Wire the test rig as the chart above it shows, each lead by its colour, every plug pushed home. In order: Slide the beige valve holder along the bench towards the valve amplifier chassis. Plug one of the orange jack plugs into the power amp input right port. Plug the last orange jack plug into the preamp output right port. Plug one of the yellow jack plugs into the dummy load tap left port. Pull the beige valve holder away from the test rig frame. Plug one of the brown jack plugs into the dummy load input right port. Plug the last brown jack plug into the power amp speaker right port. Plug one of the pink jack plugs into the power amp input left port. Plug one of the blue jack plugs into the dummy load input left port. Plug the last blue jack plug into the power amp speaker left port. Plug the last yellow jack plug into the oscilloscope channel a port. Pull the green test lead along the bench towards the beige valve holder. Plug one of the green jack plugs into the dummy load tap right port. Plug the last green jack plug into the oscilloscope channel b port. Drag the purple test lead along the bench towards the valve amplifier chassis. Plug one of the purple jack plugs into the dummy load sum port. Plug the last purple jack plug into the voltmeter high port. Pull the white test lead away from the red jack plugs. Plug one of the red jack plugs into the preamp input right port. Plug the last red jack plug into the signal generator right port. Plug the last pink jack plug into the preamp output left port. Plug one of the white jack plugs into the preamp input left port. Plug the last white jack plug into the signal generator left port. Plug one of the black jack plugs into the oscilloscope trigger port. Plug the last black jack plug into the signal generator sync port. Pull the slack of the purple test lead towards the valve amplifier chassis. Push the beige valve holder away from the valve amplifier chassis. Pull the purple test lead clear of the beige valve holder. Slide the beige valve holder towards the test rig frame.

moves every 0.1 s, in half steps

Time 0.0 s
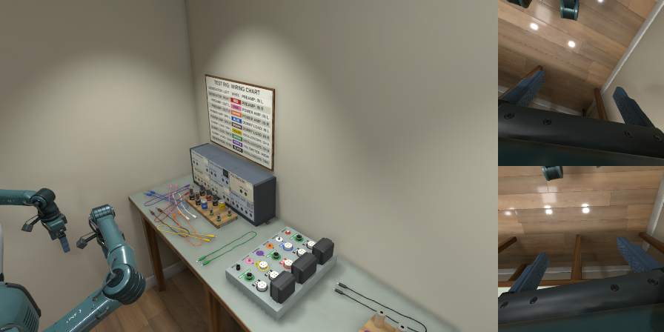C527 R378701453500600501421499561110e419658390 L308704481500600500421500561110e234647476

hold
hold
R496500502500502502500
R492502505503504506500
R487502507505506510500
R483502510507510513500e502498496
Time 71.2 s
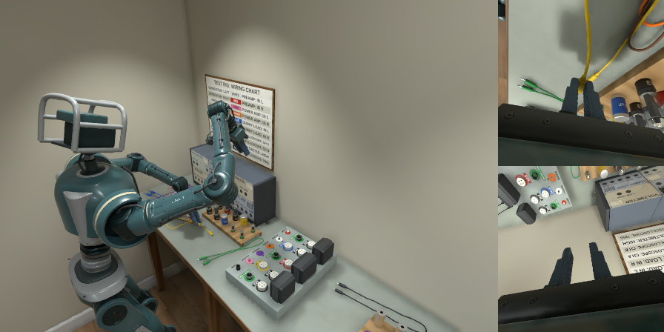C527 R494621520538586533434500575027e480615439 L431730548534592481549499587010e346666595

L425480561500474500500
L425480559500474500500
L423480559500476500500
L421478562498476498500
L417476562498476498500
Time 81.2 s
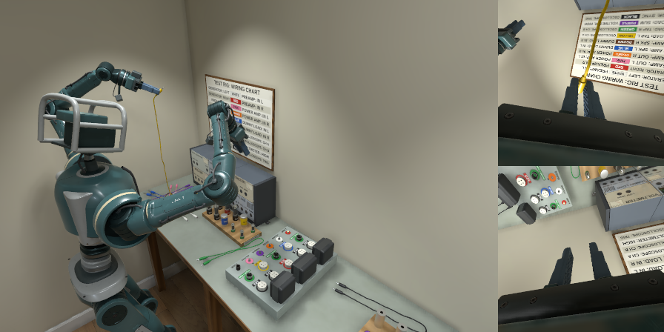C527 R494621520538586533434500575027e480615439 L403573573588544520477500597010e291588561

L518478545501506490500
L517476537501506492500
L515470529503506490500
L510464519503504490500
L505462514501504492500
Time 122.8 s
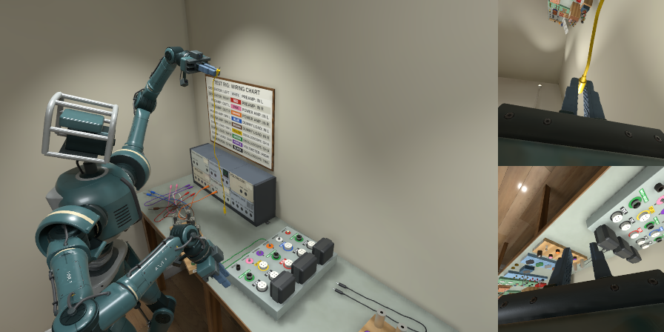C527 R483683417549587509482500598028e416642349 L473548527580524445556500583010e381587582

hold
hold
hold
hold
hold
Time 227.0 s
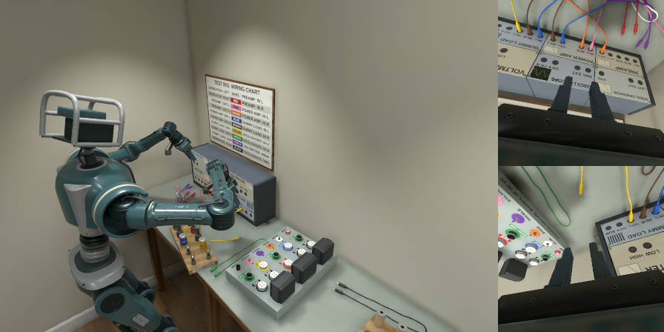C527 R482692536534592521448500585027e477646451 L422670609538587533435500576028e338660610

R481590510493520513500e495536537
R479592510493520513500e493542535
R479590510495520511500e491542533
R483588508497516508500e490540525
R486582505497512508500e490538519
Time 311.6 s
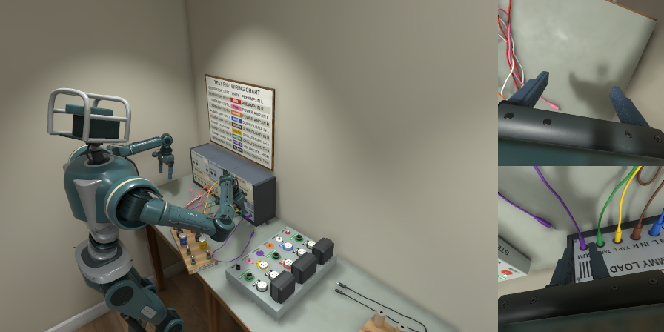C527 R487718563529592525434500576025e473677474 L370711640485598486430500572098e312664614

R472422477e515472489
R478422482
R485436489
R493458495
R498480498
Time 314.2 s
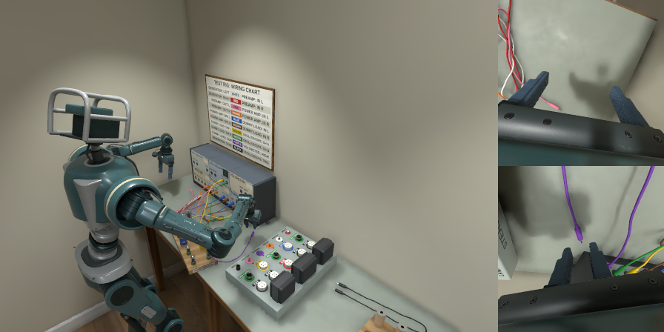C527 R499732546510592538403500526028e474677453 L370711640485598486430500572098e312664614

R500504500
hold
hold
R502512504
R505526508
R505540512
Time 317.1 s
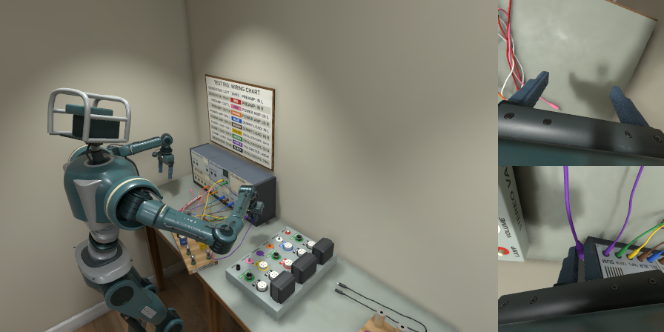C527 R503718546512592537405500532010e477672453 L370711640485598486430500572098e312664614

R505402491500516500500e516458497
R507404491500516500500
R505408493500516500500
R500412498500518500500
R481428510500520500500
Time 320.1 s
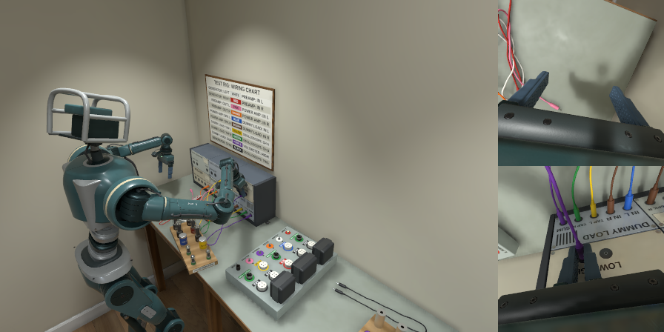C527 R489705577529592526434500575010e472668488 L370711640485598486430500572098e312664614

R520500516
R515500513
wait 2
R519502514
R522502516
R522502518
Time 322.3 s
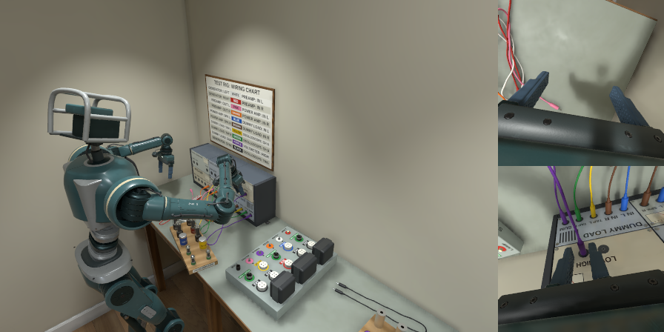C527 R485699573529592525434500575024e473667487 L370711640485598486430500572098e312664614

R472448477
R472444475498500502500
R472442475
R478454480
R485470487
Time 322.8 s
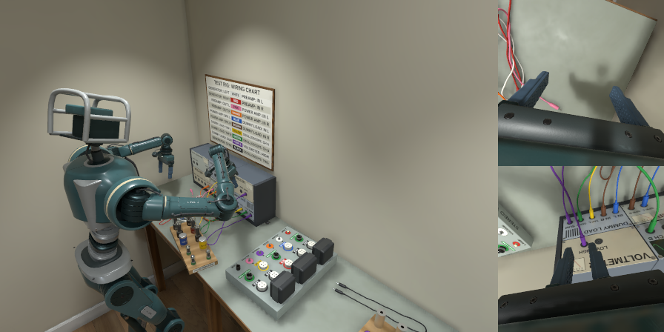C527 R478685567528593524434500575024e476661485 L370711640485598486430500572098e312664614

R493486495
hold
hold
hold
L512504495502502498496
L525510490505502493483
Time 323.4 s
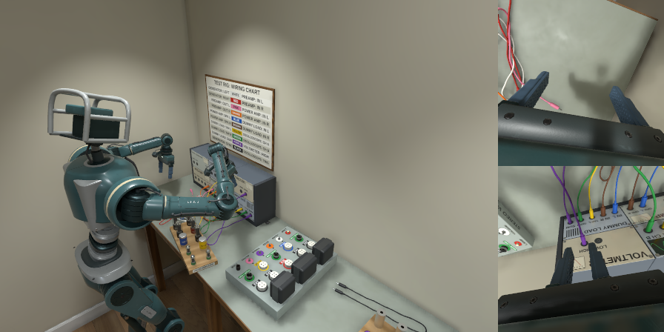C527 R477684567528593524434500575024e476661485 L371711640485598486431500572094e312664614

R500500500 L545518482509504491500
L558522477513506487481
L568524472515506485500
L571526469516506482479
L573528469516506482500
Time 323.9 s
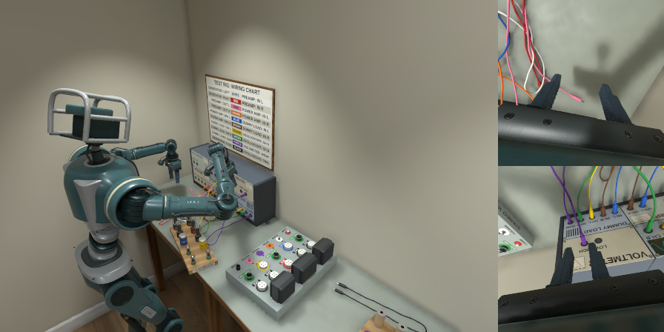C527 R477684567528593524434500575024e476661485 L387717633498600499434500576058e316669613

L573526469514506483479
L573526469514508483500
L573526469514508483481
L570526471512506483500
L564522474512506483490
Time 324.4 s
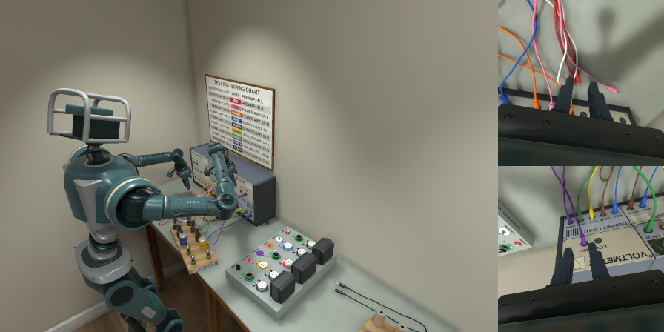C527 R477684567528593524434500575024e476661485 L408724624515598512439500580024e324676610

L548516479509506487500
L531512487505504491500
L516506495
L504502498502500498500
hold
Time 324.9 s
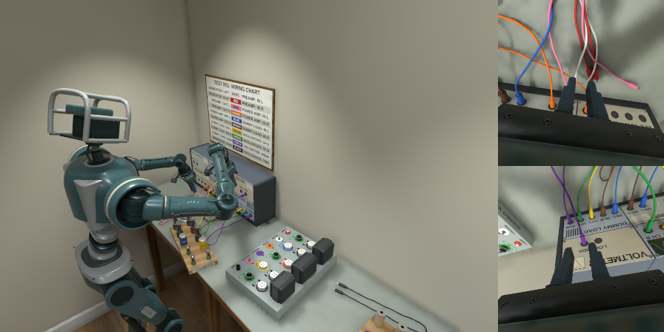C527 R477684567528593524434500575024e476661485 L416727621522596516442500581018e328679609

hold
L504510502502500498500
L510524501e502502498
L514538501504502496500
L518544502505502491500
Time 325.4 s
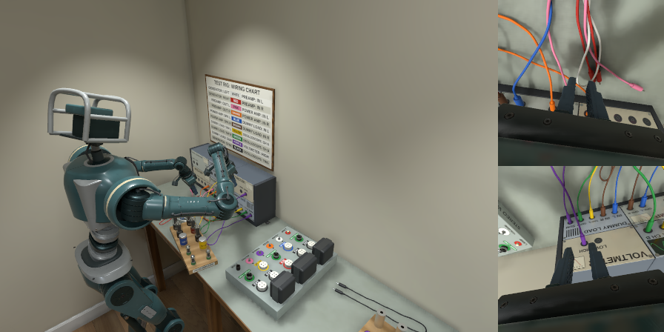C527 R477684567528593524434500575024e476661485 L417732621525595518442500582018e328680608

L514544501503502494500
L508536501
L502528502502500498500
L500524500
L500518500
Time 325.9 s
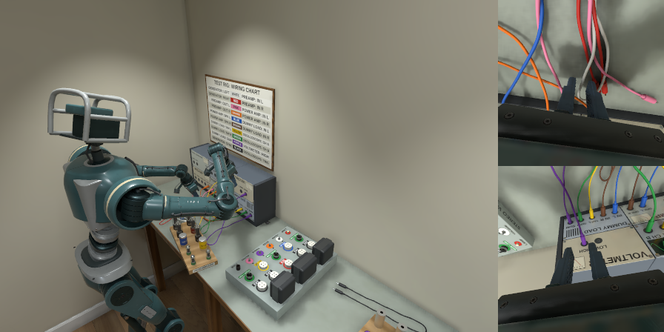C527 R477684567528593524434500575024e476661485 L419741622528594520443500582018e328684605

L500514500
hold
hold
L500500500500500500482
hold
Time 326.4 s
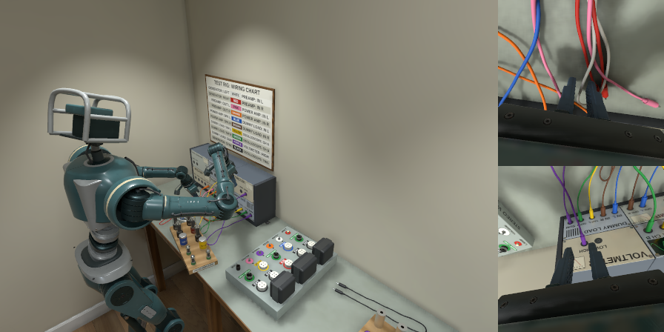C527 R477684567528593524434500575024e476661485 L419743621528594520443500582014e329685605

hold
hold
hold
hold
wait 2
L496496504
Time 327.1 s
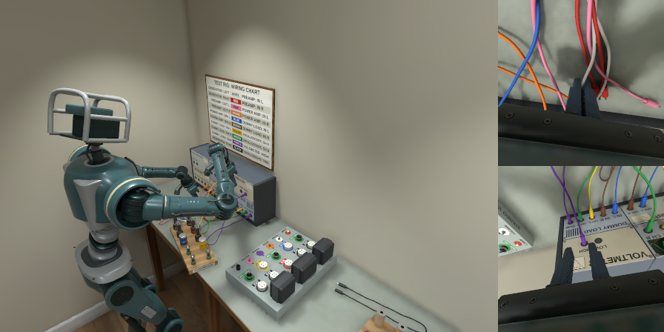C527 R477684567528593524434500575024e476661485 L419743622528594520443500582003e329685605

L491494511
L482490522
L477486530
L471486537
L471488537
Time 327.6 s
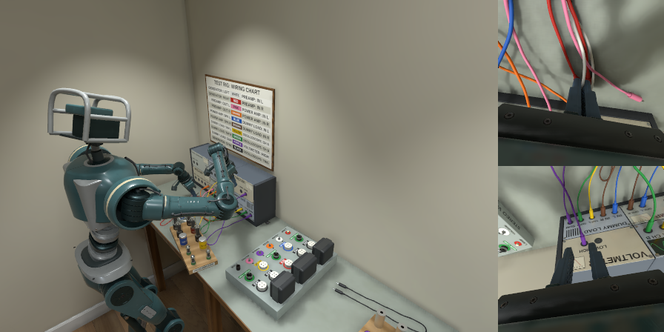C527 R477684567528593524434500575024e476661485 L413740629528594520443500582003e324682607

L469490537
L467492537500498500500
L467496537500496500500
L467498537
L467498539500498500500
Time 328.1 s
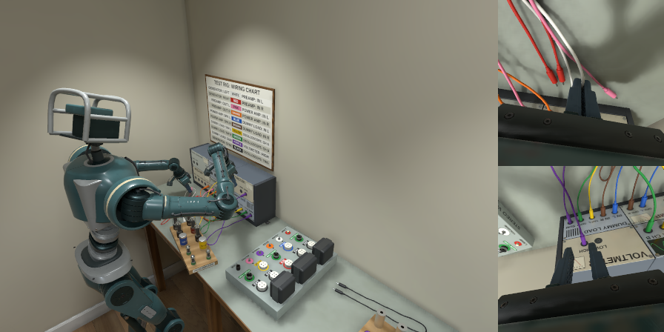C527 R477684567528593524434500575024e476661485 L405739639528594520441500581003e317679608

L467498539500496500500
L467498537
L467496537500496500500
L467496539
L467496539502496500500e484484505
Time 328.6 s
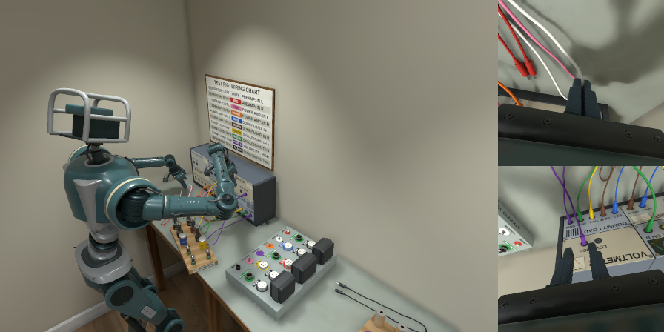C527 R477684567528593524434500575024e476661485 L396738650527594521439500579003e312677609

L469496539502494500500
L470494541500492500500
L469496539500492500500
L469496539500492500500
L470496541500492500500
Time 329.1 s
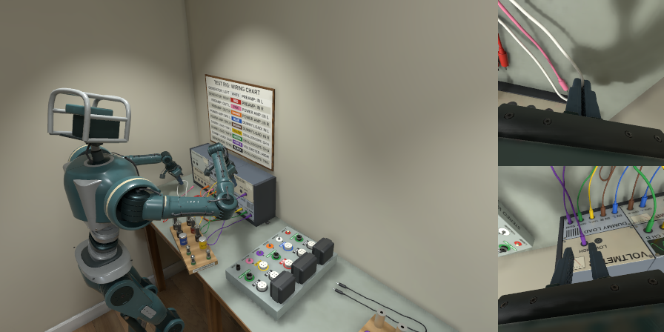C527 R477684567528593524434500575024e476661485 L387737661526594523433500574003e309674609

L472494541500492500500
L471494537500492500500
L473496535500494500500
L478496526500496500500
L488496517502496500500
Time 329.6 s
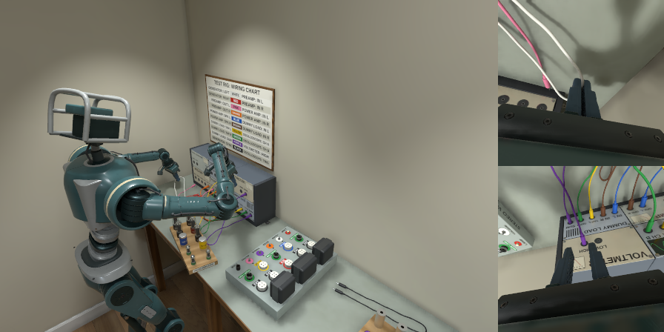C527 R477684567528593524434500575024e476661485 L380736670524594524429500570003e309672610

L495498509
L498500504
hold
L500500500
hold
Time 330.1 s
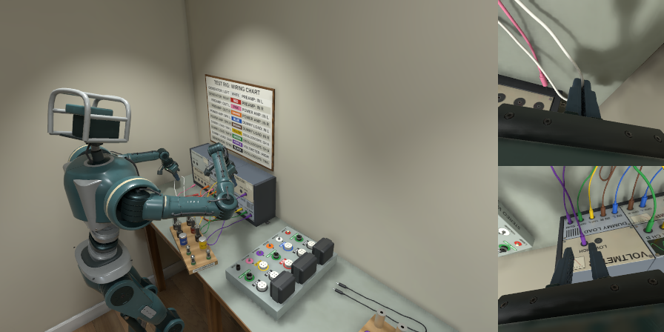C527 R477684567528593524434500575024e476661485 L380736671524594525428500570003e309672610

hold
L498492500
L498484500
L498470502498500500500
L498460504
L496454504
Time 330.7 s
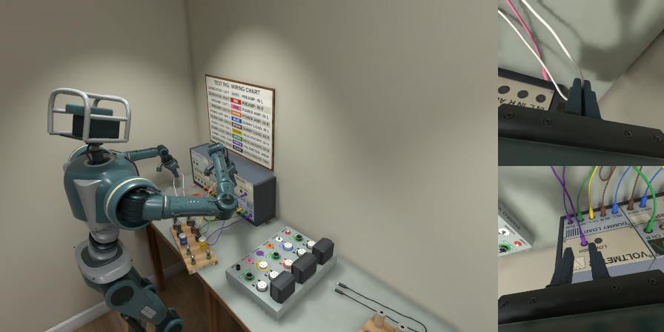C527 R477684567528593524434500575024e476661485 L379730671524594524428500570003e308670611

L496452504
L496452504
L498452502
L498450502500502500500
L498450500502502500500
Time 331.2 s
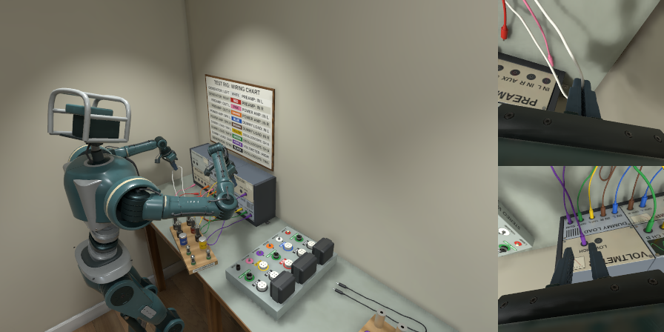C527 R477684567528593524434500575024e476661485 L379716672524594524429500570003e306666612

L498450500502502498500
L498452498e492478505
L498452498502502498500
L498452498
L500450498500504498500
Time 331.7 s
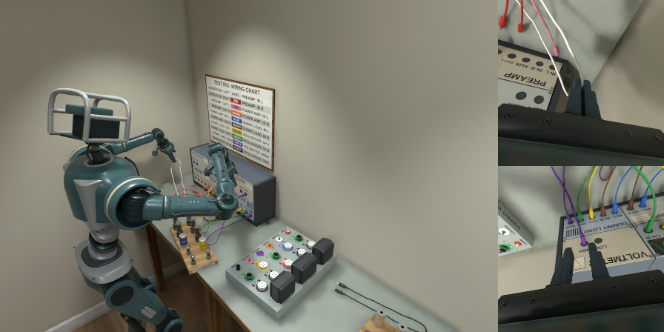C527 R477684567528593524434500575024e476661485 L378703672526593525430500571003e304661613

L500450498
L498452498502502498500
L500452498502502498500
L502450496502504498500
L502450496
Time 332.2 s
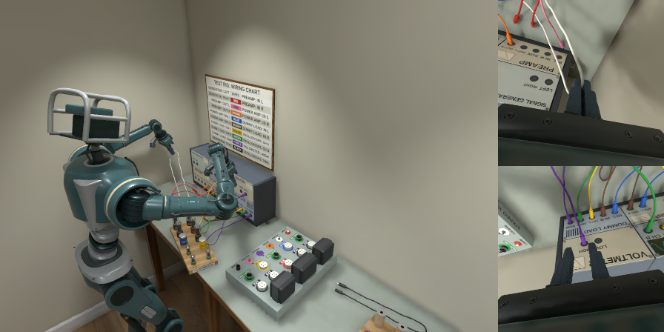C527 R477684567528593524434500575024e476661485 L378689671528592526432500573003e303657613

L500452496502504500500
L502452496502504498500
L500454496
L500456498502502498500
L502466498
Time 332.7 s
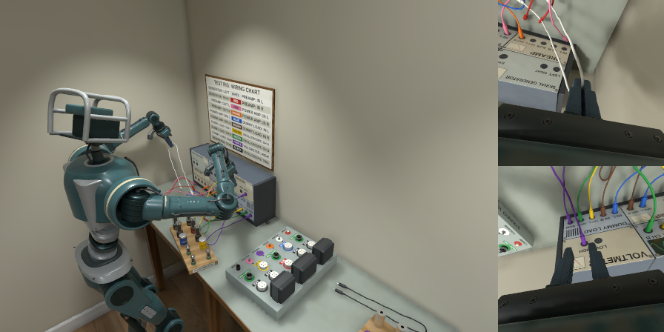C527 R477684567528593524434500575024e476661485 L378676670530592526434500575003e304653614

L500478498500502500500
L500490500
hold
hold
hold
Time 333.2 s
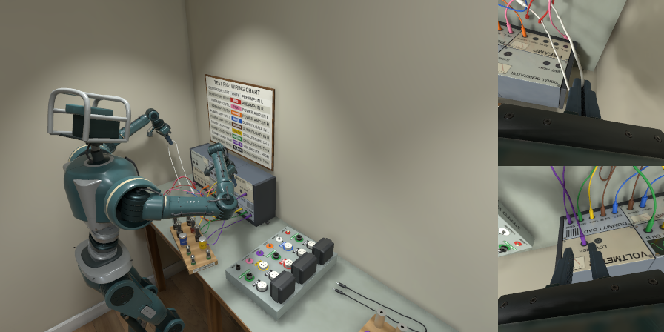C527 R477684567528593524434500575024e476661485 L378673670530592526435500576003e305653615

hold
hold
hold
L500494498
L500484498
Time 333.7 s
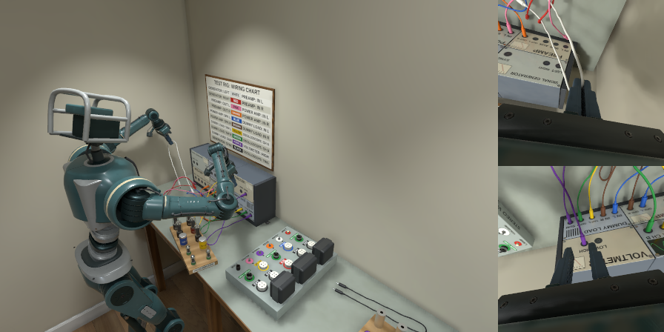C527 R477684567528593524434500575024e476661485 L378673670530592526435500576003e305653615

L500472498502500498500
L500462498
L498456496502500498500
L500456496502500498500
L500454496502500498500
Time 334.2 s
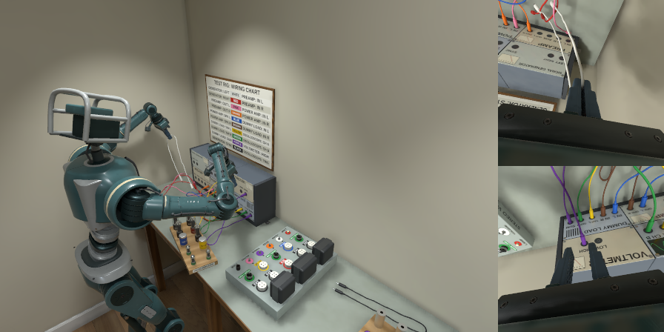C527 R477684567528593524434500575024e476661485 L378663669532591528435500576003e307650615

L500456496
L499456494502500498500
L501456494e504480502
L501454494502500498500
L499454494502500498500
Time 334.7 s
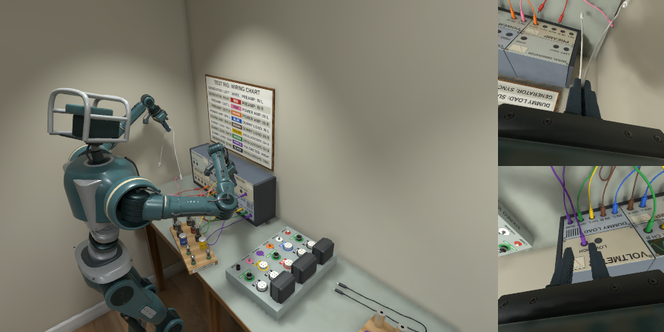C527 R477684567528593524434500575024e476661485 L378650668533590529435500576003e309645616

L499456494504500496500
L499456494
L501456494502500498500
L501456494502500498500
L501458494504500496500
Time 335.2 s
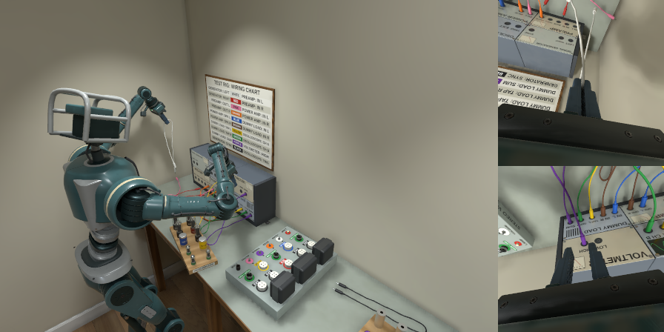C527 R477684567528593524434500575024e476661485 L378638666536588531435500576003e312640617

L499460494
L500470496502500498500
L500482498
L500492498
hold
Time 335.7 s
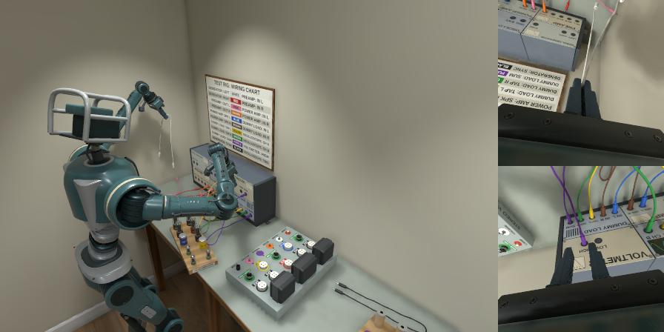C527 R477684567528593524434500575024e476661485 L378631665537587533434500576003e314637617

hold
hold
hold
hold
hold
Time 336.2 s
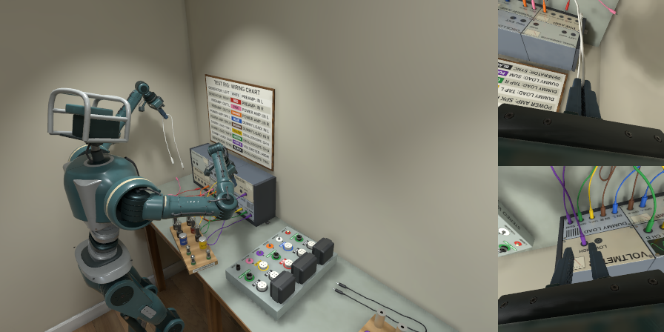C527 R477684567528593524434500575024e476661485 L378630665538587533434500576003e314637617

hold
hold
hold
hold
hold
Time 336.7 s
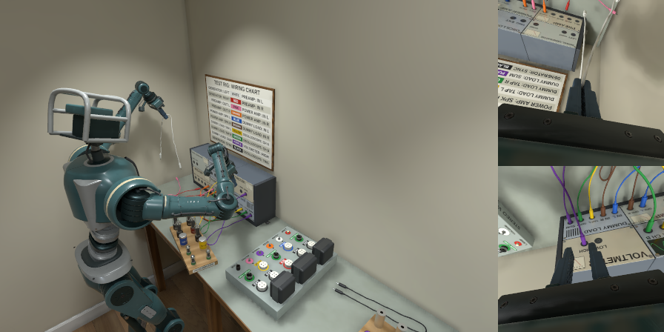C527 R477684567528593524434500575024e476661485 L378631665538587533434500576003e314637617

hold
hold
hold
hold
hold
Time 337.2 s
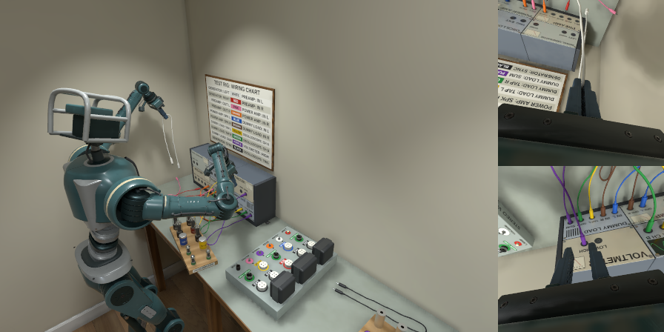C527 R477684567528593524434500575024e476661485 L378631665538587533434500576003e314637617

hold
hold
hold
hold
hold
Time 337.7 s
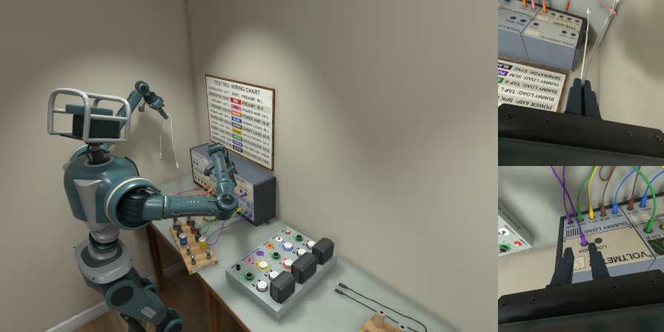C527 R477684567528593524434500575024e476661485 L378631665538587533434500576003e314637617

hold
hold
hold
hold
hold
